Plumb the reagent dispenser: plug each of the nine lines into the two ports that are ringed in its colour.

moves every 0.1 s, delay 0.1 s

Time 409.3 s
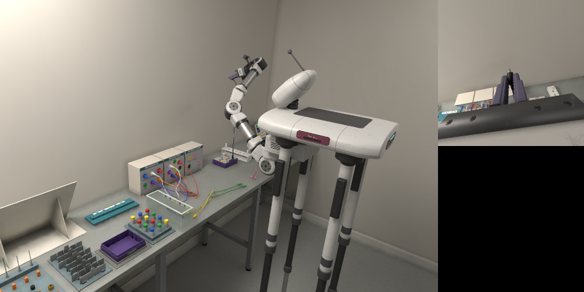C521 R520569761430546554561500579011e524601673

R498500499
hold
hold
hold
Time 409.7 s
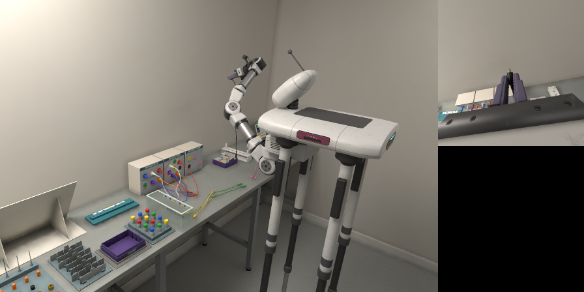C521 R520569761430546554561500579011e523601673

hold
hold
hold
hold
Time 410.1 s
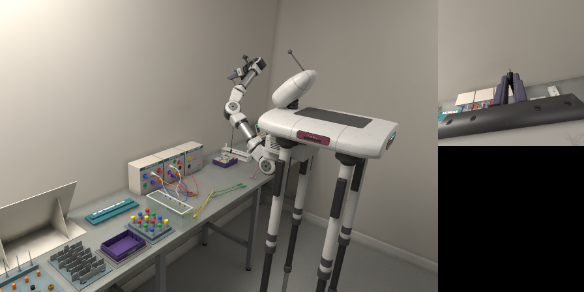C521 R520569761430546554561500579011e523601673

hold
hold
hold
hold
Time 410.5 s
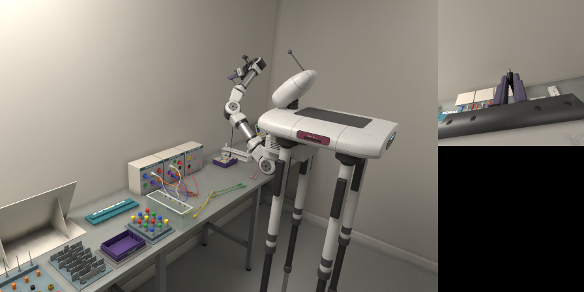C521 R520569761430546554561500579011e523601673

hold
hold
hold
hold
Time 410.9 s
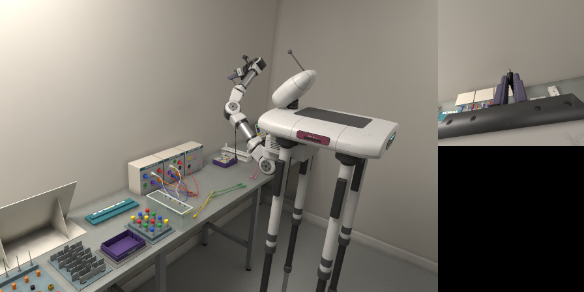C521 R520569761430546554561500579011e523601673

hold
hold
hold
hold
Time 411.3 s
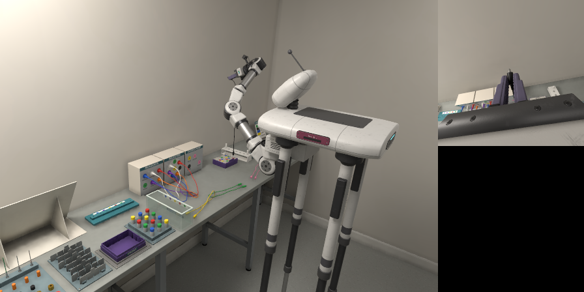C521 R520569761430546554561500579011e523601673

hold
hold
hold
hold
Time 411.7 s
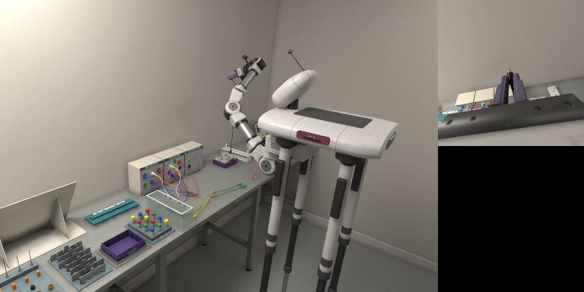C521 R520569761430546554561500579011e523601673

hold
hold
hold
hold
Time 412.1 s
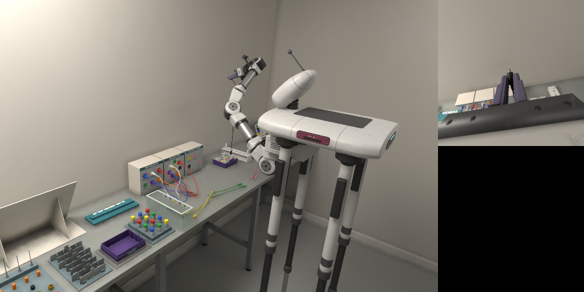C521 R520569761430546554561500579011e523601673

hold
hold
hold
hold
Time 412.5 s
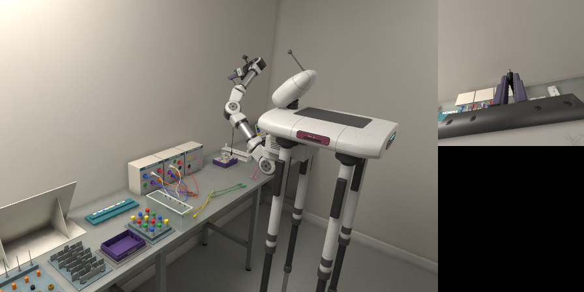C521 R520569761430546554561500579011e523601673

hold
hold
hold
hold
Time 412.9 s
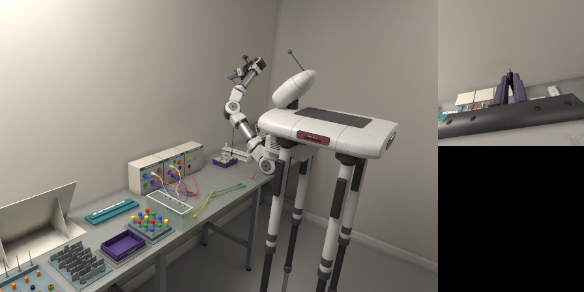C521 R520569761430546554561500579011e523601673

hold
hold
hold
hold
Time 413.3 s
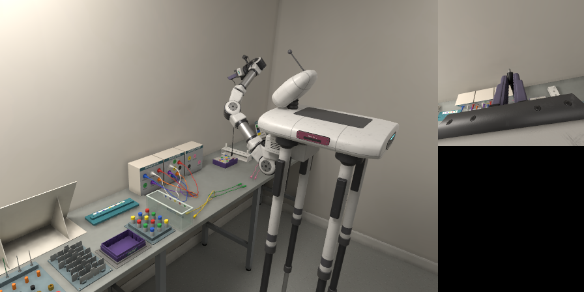C521 R520569761430546554561500579011e523601673

hold
hold
hold
hold
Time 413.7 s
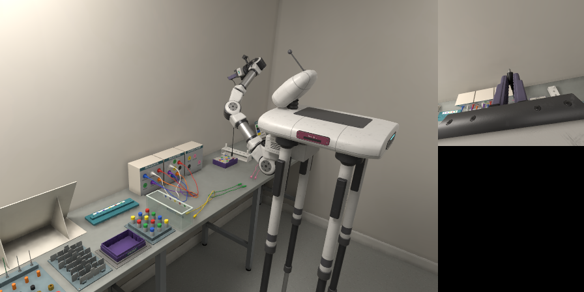C521 R520569761430546554561500579011e523601673

hold
hold
hold
hold
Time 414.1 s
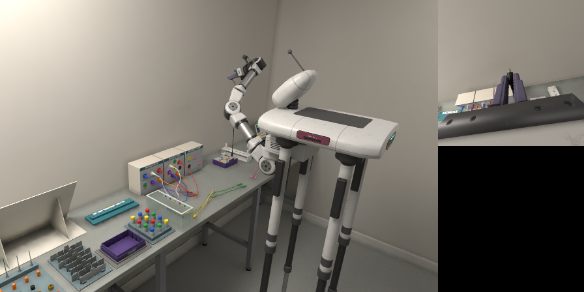C521 R520569761430546554561500579011e523601673

hold
hold
hold
hold
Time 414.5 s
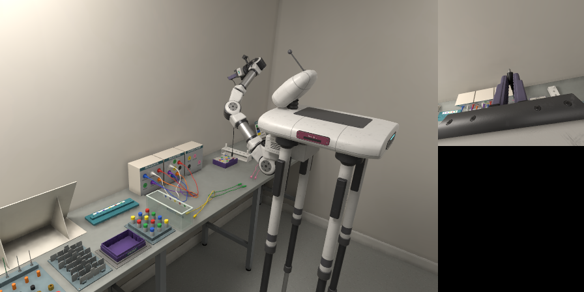C521 R520569761430546554561500579011e523601673

hold
hold
hold
hold
hold
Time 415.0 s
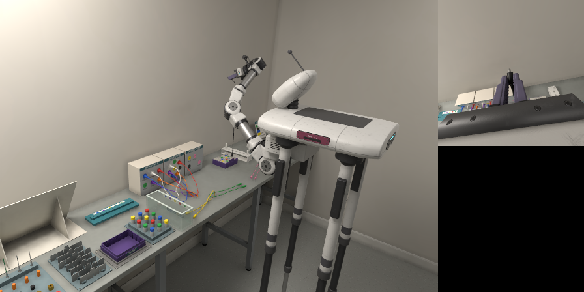C521 R520569761430546554561500579011e523601673

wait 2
R499500498
R497500496
R495501494
R492509491499500499500
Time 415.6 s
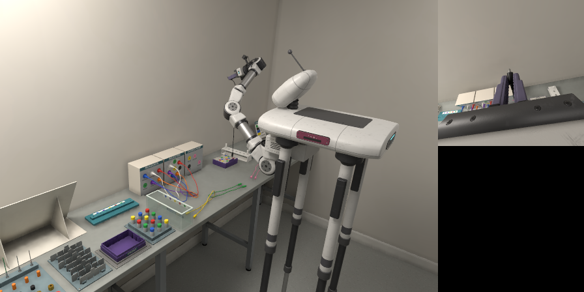C521 R519569760430546554561500579011e522601672

R489519489
R484534487499500498500e471523490
R480545485498500498500e465532488
R475552483498500498500
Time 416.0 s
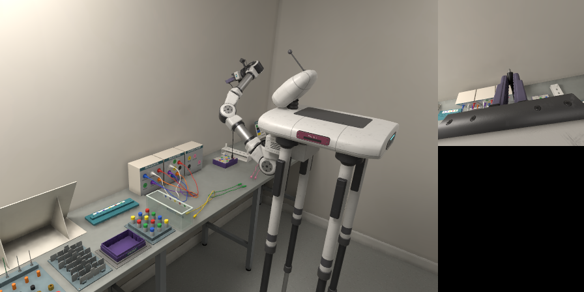C521 R515579755431548554561500579011e511610667

R471552482498500498500e464527472
R467549482498500497500e467525467
R464545483497500497500e471520463
R461543485497500497500e474519462
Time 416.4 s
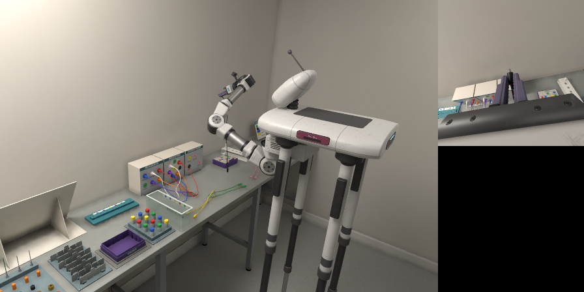C521 R503600747432551553561500579011e498621653

R459542486498500497500
R458545487497500496500
R458548488496500496500
R460552489496500495500e485536476
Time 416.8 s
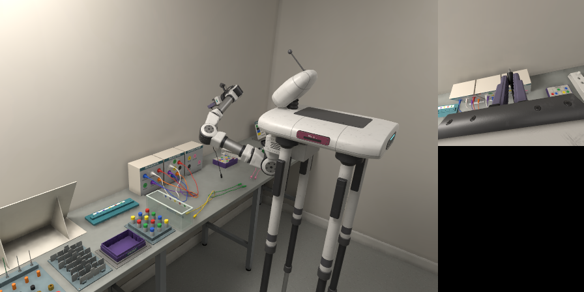C521 R486618741434556550561500579011e490632639

R463554489495500494500e488537480
R466555490494500495500e491535482
R469554490493500496500e493531481
R474552490491500499500e496522486
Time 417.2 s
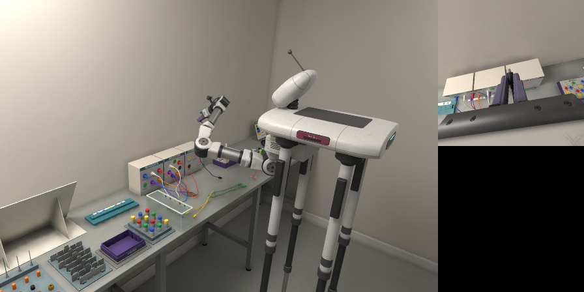C521 R471640736439564546561501579011e486647631

R479549490488499503500e498514491
R485547490486499507500e499509496
R491545491484500509500e500503501
R495544491483500510500e500500502
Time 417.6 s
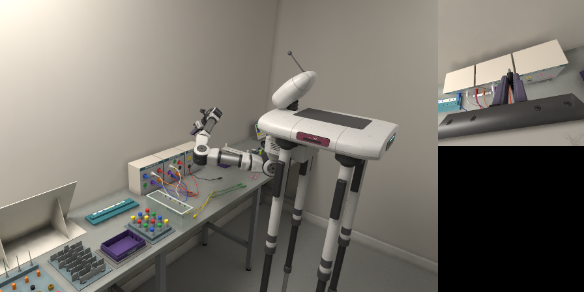C521 R463661731435568534560518578011e485651628

R496545491483499510500e501504508
R497544491484499510500e502493510
R498545491483499511500e503485513
R498544490483499511500e505476517
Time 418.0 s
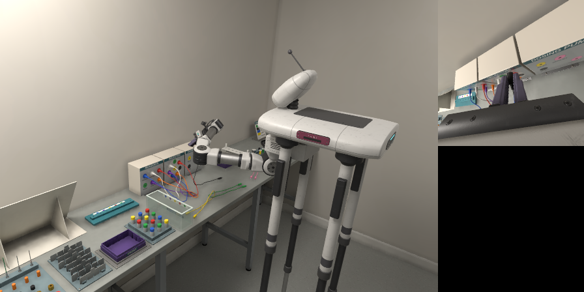C521 R461679728426565516555544571011e486648632

R497544491484498510500e505486520
R495543493486498509500e507488525
R493541496488498507500e506497523
R489536500492499505500
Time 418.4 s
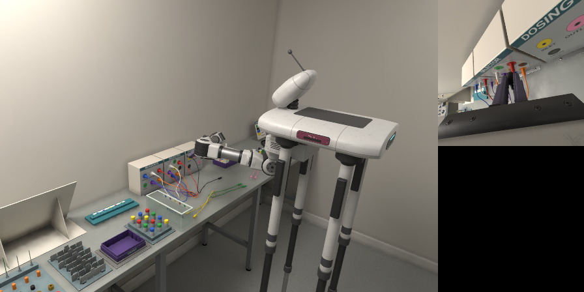C521 R459698724418557500545566560011e488644641

R486533504496500502500
R485530503
R486527500
R489520497500500500500
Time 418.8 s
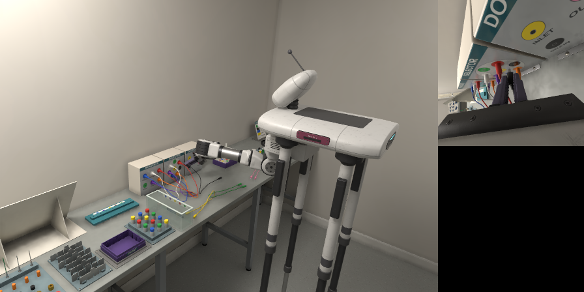C521 R454711725416554496543571556011e488649644

R493513496
R497505497
hold
R500500500
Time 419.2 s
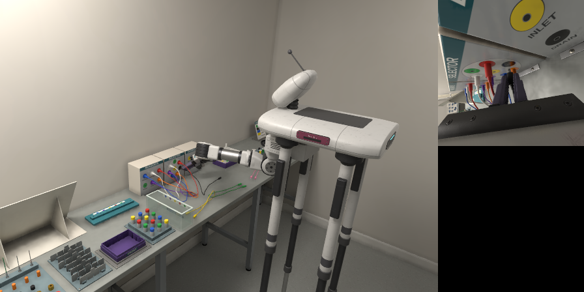C521 R451716724416554496543571556011e488651644

hold
hold
hold
hold
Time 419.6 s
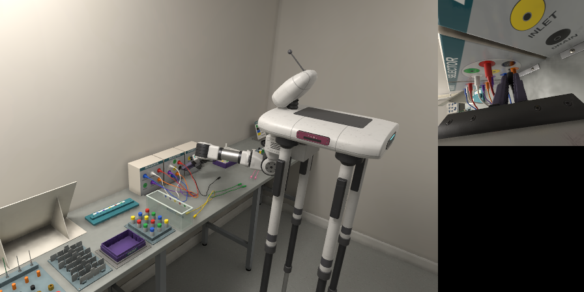C521 R451716724416554496543571556011e488651644

hold
hold
hold
R499500501502503502500
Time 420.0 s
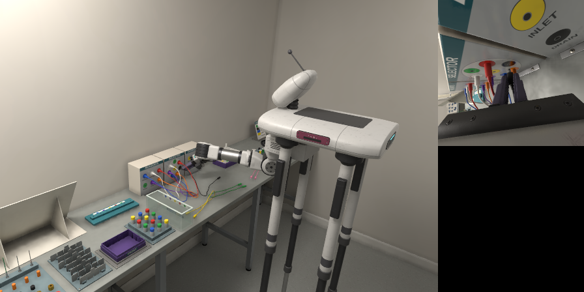C521 R451716724416554496543571556011e488651644

R498500503503505504500
R497500504503504503500
R496500505
R495500504
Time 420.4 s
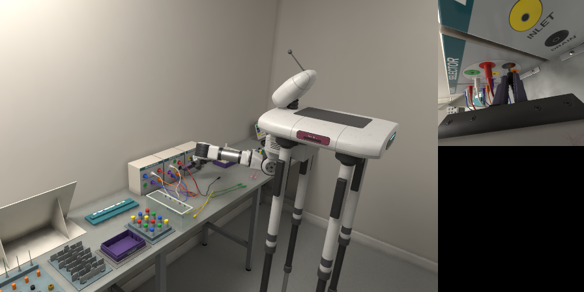C521 R450716725414551502543570556011e488651643

R496500504
R496500503
R496500504e500503500
R495500505e500504500
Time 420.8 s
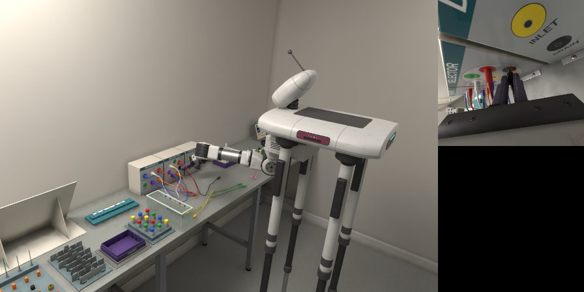C521 R448716726414551501543570556012e488651643

R494500506
R493500506500501501500
R492500507
R492500507
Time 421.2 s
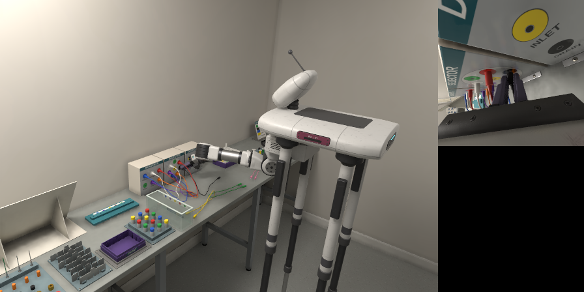C521 R447716727414551501543571556012e488652644

R492500507
R491500507
R499501501501501500500
hold
